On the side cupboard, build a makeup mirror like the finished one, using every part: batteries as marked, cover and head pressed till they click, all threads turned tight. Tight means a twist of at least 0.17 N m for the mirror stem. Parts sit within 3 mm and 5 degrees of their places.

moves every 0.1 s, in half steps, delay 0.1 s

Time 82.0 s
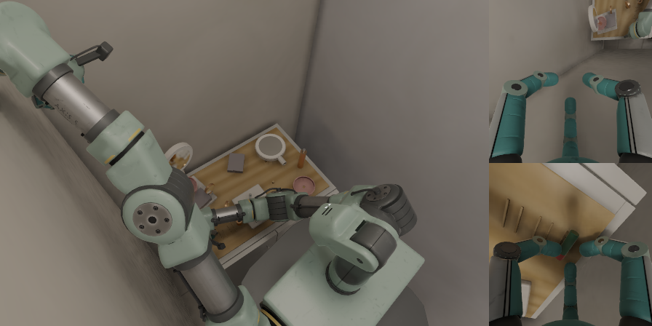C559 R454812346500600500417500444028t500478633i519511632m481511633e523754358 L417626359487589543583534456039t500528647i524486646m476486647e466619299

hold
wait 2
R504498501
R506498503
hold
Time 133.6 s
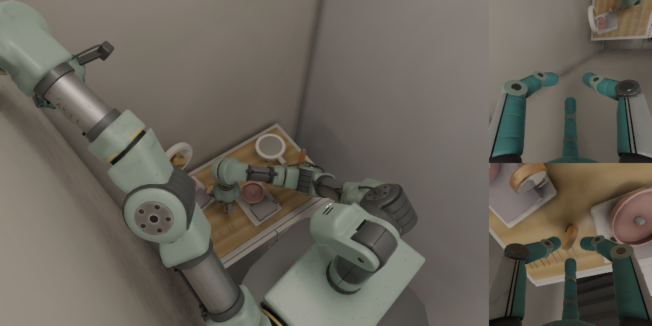C559 R477793380495600501596505473032t500476647i521512646m480512646e547755380 L417626359487589543583534456039t500528647i524486646m476486647e466619299

R503524497501502504500t500504500i497498500m503498500
R504536496501502504500t500505500m504498500
R503536497501502504500t500505500i496498500m504498500
R503526497t500505500i496498500m504498500
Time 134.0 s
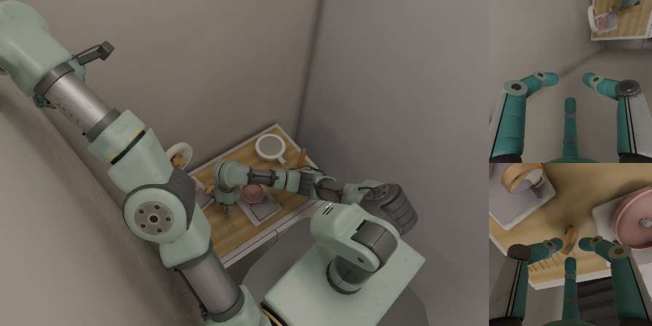C559 R478797380494600502596507472025t500480647i518511646m482510646e549757378 L417626359487589543583534456039t500528647i524486646m476486647e466619299

Rt500505500i496498500m504498500
R503504497501500501500t500505500i496498500m504497500
R501498499t500505500i496497500m504497500
Rt500499500i496497500m504497500
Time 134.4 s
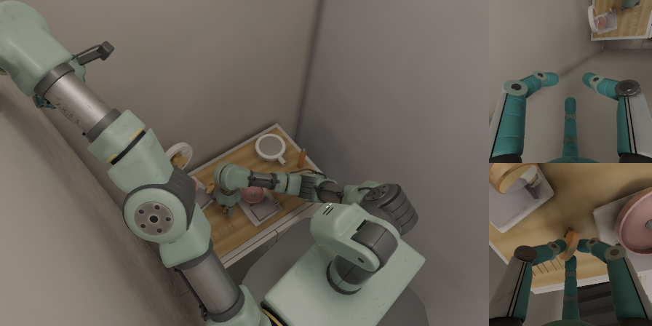C559 R478800380493600502595508471016t500485647i514509647m486508647e550759376 L417626359487589543583534456039t500528647i524486646m476486647e466619299

Ri501500500m505497500
Rt500503499i499499499m502498499
Rt500510496i493495496m506496496
Rt500515494i487492493m511493493
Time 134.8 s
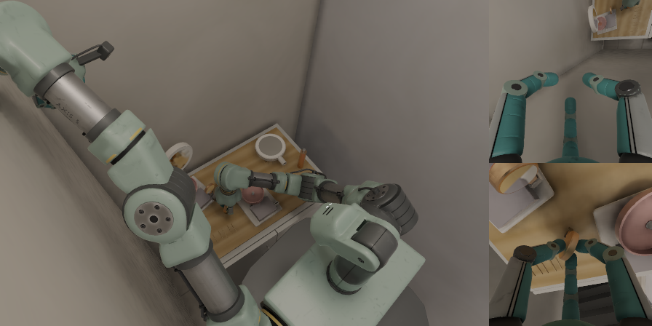C559 R478800380493600502596508471013t500484647i513508646m489507647e550759376 L417626359487589543583534456039t500528647i524486646m476486647e466619299

Rt500516492i485490490m514489490
R503486497i488490492
R506466497t500514493i491490494
R518450499506506509500i492490494m509490493e515496516
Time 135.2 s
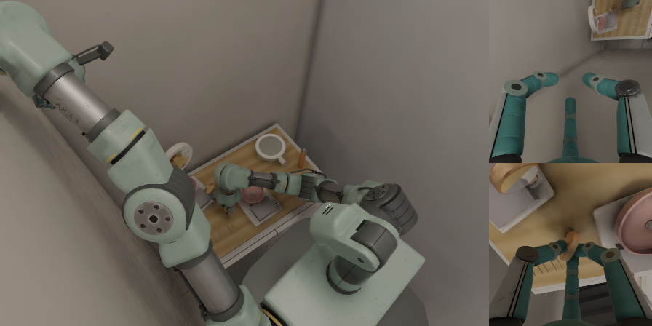C559 R478800380492600502595508471006t500486647i506507644m494507645e550759376 L417626359487589543583534456039t500528647i524486646m476486647e466619299

R538444499515514521500e552510510
R565448500524524535500e596532498
R592450505528534548500e637544482
R615454508524542550500i493490494m508489493e659542472
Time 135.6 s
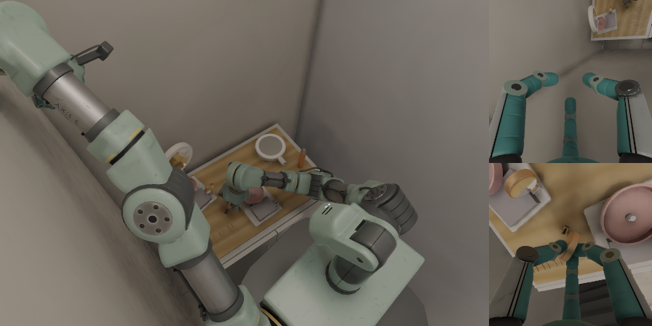C559 R484791381481597512591522465006t500486647i506507644m494507645e557760378 L417626359487589543583533456039t500528647i524486646m476486647e466619299

R631458511514548542500e661530472
R636466512497552523500
R636478515480552500500
R623494516466550477500t500515492i494489494m507489493e572442567
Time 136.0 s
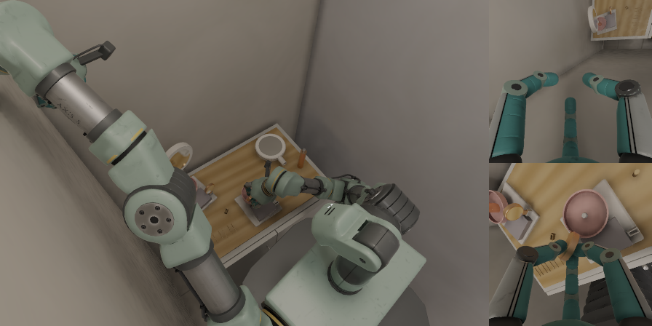C559 R504785383466591525572543445006t500486647i506507644m494507645e583766374 L418625359487589543583534456039t500528647i524486646m476486647e465619299

R609512516459546462500e549412598
R588526515461538457500e528420588
R564538510470528464500
R538536504482516476500t500516492i495489495m506488494
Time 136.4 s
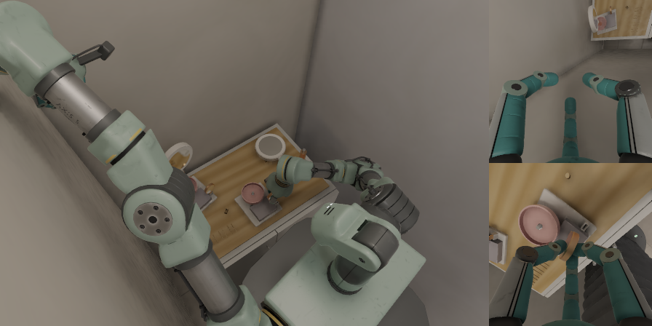C559 R521788385487599512561517422006t500486647i507506644m494506644e593755385 L417626359487589543583534456039t500528647i524486646m476486647e465620299

R518524499
hold
hold
R500498497499500499500
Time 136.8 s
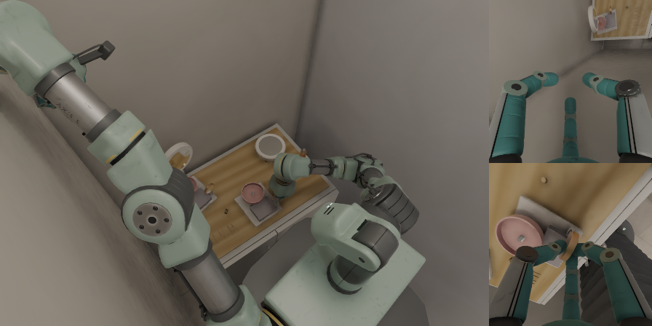C559 R525792386495600506558508419006t500486647i507506644m494506644e595753387 L417626359487589543583534456039t500528647i524486646m476486647e465620298

hold
Rt500517491i496489496m505488495
hold
hold
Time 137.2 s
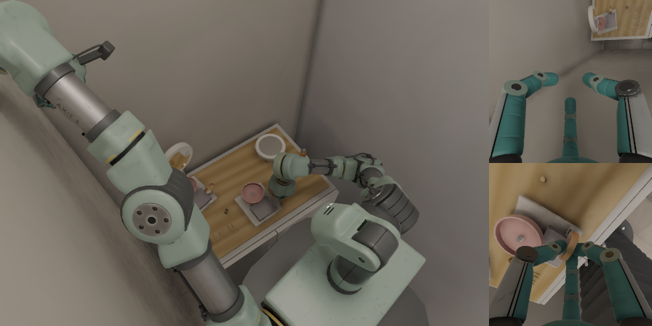C559 R525792386496600506558507419006t500486647i507506644m494506645e594753388 L417626359487589543583534456039t500528647i524486646m476486647e465620298

R496498496503500497500
R493500496504500493500
R493504496506500492500
R494508497i497488496m504488495e484494507
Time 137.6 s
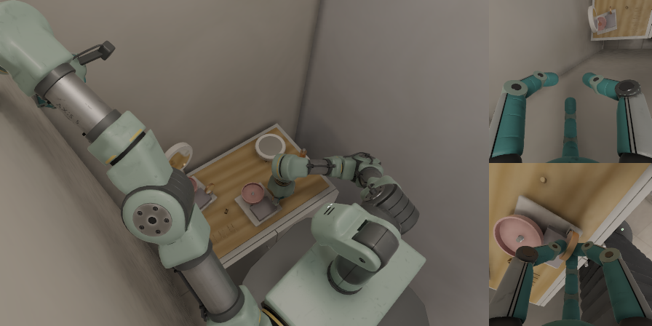C559 R524793385498600507558507419006t500486647i507506644m494506645e593753388 L418626359487589543583534456039t500528647i524486646m476486647e465620298

R499510496504500499500e496498501
R500512497506500503500e504502496
R503514497508500506500
R501516499508500506500
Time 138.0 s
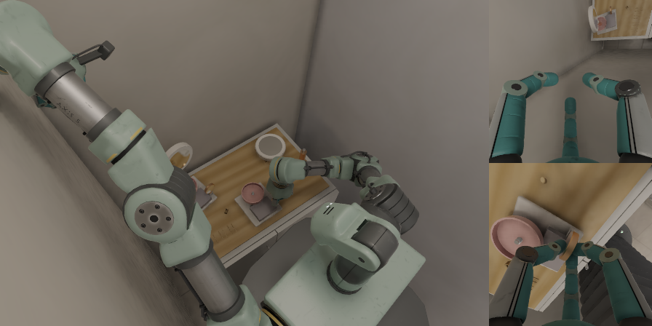C559 R524795385499600510558508419006t500485647i507506645m493506645e592752389 L417626359487589543583534456039t500528647i524486646m476486647e466619299

R500512497
Rt500515492i490492492m511491492
hold
R499498499
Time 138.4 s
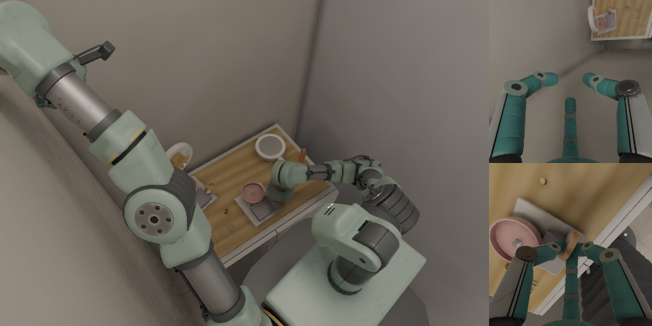C559 R524797385497599512558512419006t500485647i506506644m494506645e593754386 L418626359487589543583534456039t500528647i524486646m476486647e465619299

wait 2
Rt500513493i492492494m509492493
Rt500508496i498496498m502495497
Rt500501499i505499502m495499501
Rt500499499i507501502m493501502
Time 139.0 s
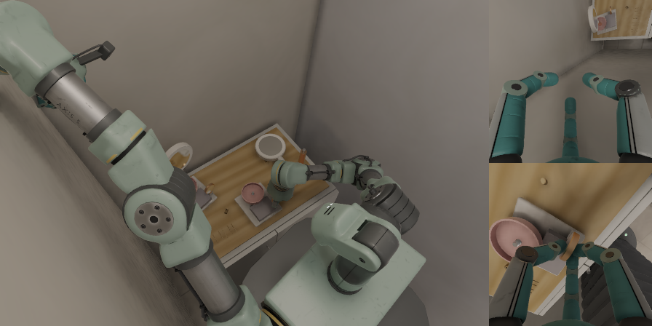C559 R524797385497599512558512419007t500485647i507507644m494507644e593754386 L417626359487589543583534456039t500528647i524486646m476486647e465619299

Rt500498500i509502503m491502503
Rt500499499i508502502m491502502
Rt500499499i506501501m493501501
Ri501500500m499500500
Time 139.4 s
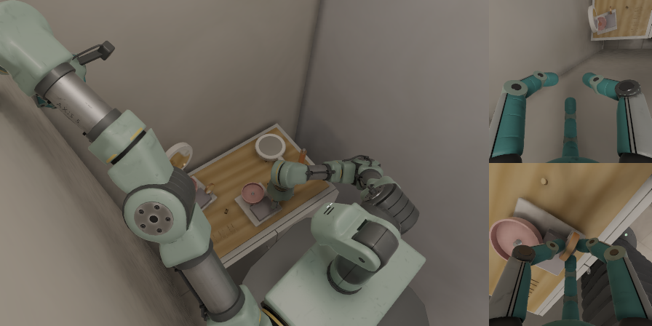C559 R524797386497599513558512419020t500483647i515509647m484509647e593754386 L417626359487589543583534456039t500528647i524486646m476486647e465619299

Rt500499500i500501500m500501500
Ri499500500m501500500
Rt500498501i501501500m499501500
hold
Rt500495500i504502500m496502500
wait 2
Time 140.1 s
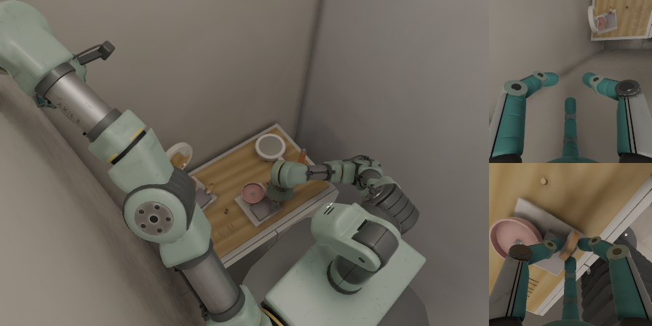C559 R524797385497599513558512419027t500479647i518511647m481510647e593754386 L417626359487589543583534456039t500528647i524486646m476486647e465619299

hold
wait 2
R500488497
R500478497
R500464497
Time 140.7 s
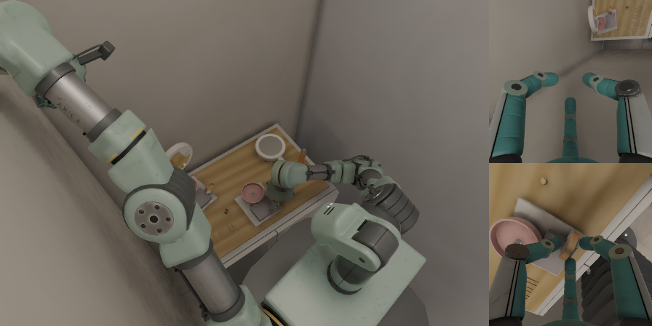C559 R524797385497599513558512419031t500477646i520511647m480511647e593754386 L417626359487589543583534456039t500528647i524486646m476486647e465619299

R503454500t500496500i503502500m497502500
R510454513499496499500
R520458531499490499500i503502500e515468524
R536462560494482497500e537468517
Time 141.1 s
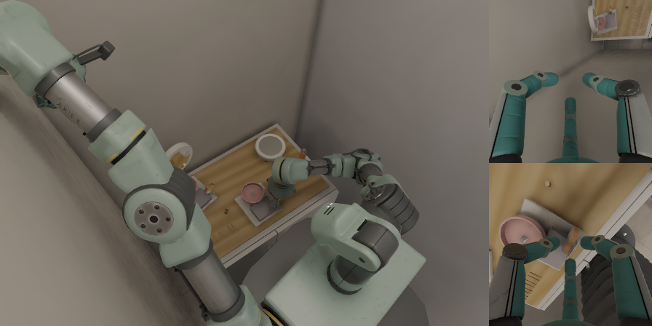C559 R524791386497599513558512420036t500474647i522513647m478513647e593750391 L417626359487589543583534456039t500528647i524486646m476486647e465619299

R552464587493476496500e555466513
R565464608492470494500e562462512
R572466621492466494500e561462510
R576468625492464497500e552464507
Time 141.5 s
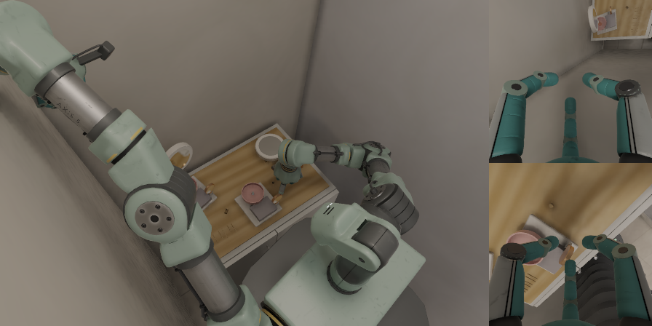C559 R531785398498600509568508427038t500473647i523514647m477513647e601744394 L417626359487589543583534456039t500528647i524486646m476486647e466619299

R576470625492462497500e542470506
R572474618492464497500e528476506
R566480609493466496500e513482507
R553490588494474497500
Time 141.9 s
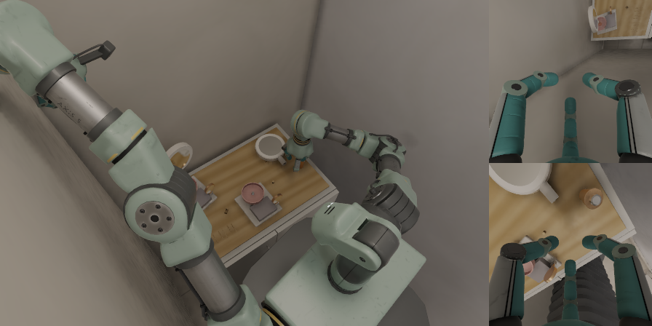C559 R543781418499600503581503441038t500473647i523514647m477513647e609738395 L418626359487589543583534456039t500528647i524486646m476486647e465619299

R541496564496480499500
R524500535
hold
R503498503
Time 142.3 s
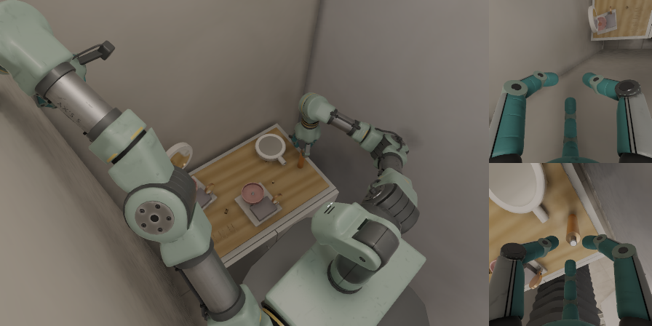C559 R551780431500600499588500452038t500473647i523514647m477513647e610737396 L417626359487589543583534456039t500528647i524486646m476486647e465619299

hold
hold
R500510497
R501524496
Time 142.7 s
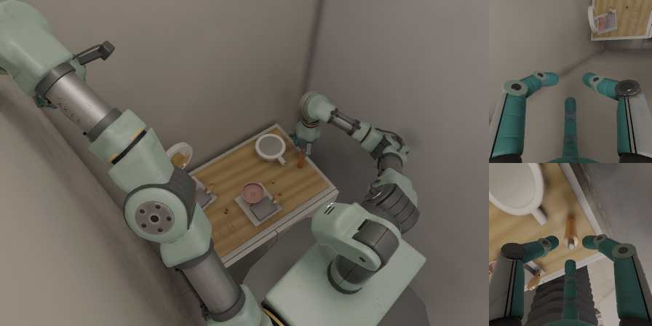C559 R551780432500600500588500453038t500473647i523514647m477513647e610737395 L417626359487589543583534456039t500528647i524486646m476486647e465619299

R500538494
R500544494t500504500i496498500m505497500
R500544494503500500500t500505500i495497500e482542476
R501538493t500505500i495497500m505497500e483538477
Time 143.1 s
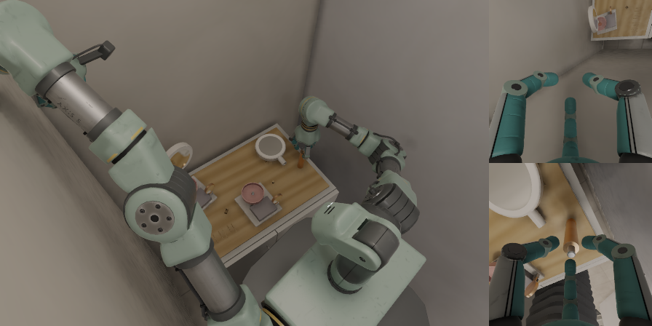C559 R551787431500600500588500453034t500475647i522513647m479512647e609741393 L417626359487589543583534456039t500528647i524486646m476486647e465619299

R500526494t500505500i495497499m506497499
Rt500505500i495497499m506497499
R500502497t500505500i495497500m505497500
Rt500501500i499500500m501499500
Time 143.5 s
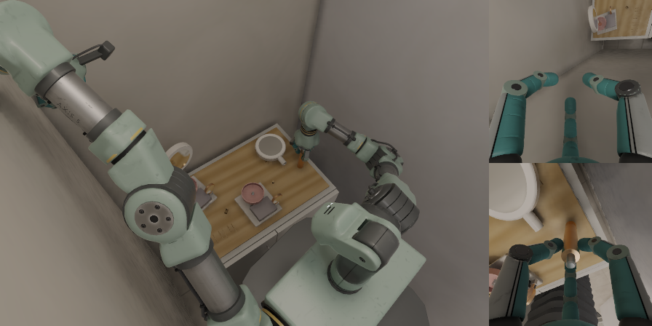C559 R551791431500600501588500453022t500481647i517510647m484509647e607745390 L417626359487589543583534456039t500528647i524486646m476486647e465619299

Rt500510495i487493493m513493493
Rt500519490i476486484m525486483
Rt500525485i469482476m531482475
hold
R500484497
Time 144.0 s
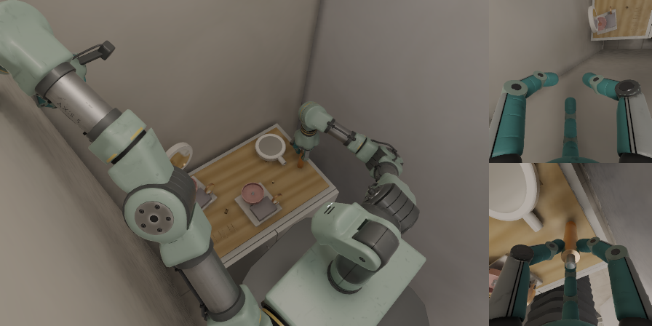C559 R552791431500600501588500453018t500483646i515509646m486508646e607746390 L417626359487589543583534456039t500528647i524486646m476486647e465619299

R500466497i470483478m530483477
R494454491504496504500
R483456483510488513500
R466462469520478523500
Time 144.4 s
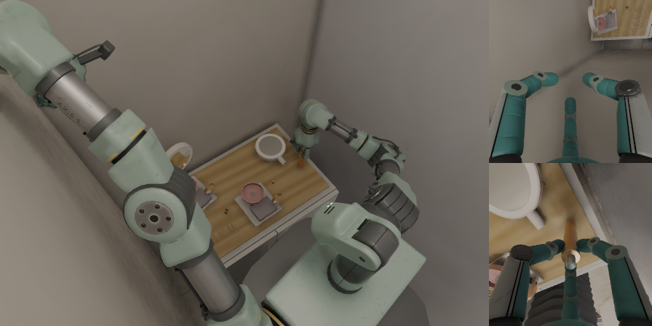C559 R551787431499600502588502453018t500483646i515509646m486509646e609743391 L417626359487589543583534456039t500528647i524486646m476486647e465619299

R449466455531466534500e510558442
R434466442541456538500
R424468432546450538500
R414468427545446529500e471578425
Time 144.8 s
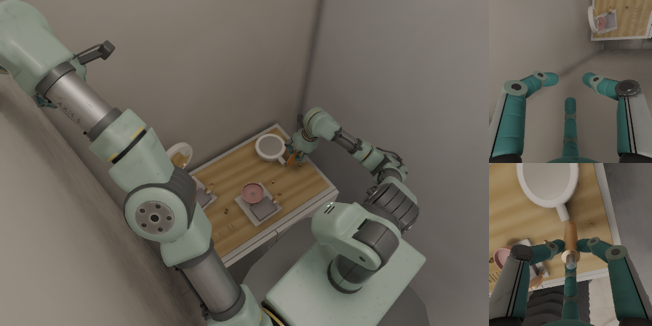C559 R542782424479597516593524474018t500483646i515509646m486509646e611749385 L417626359487589543583534456039t500528647i524486646m476486647e465619299

R406468422541444516500e452562449
R399468423533442502500e432534491
R394472422521442485500e415506534
R393474423509442472500e394472574
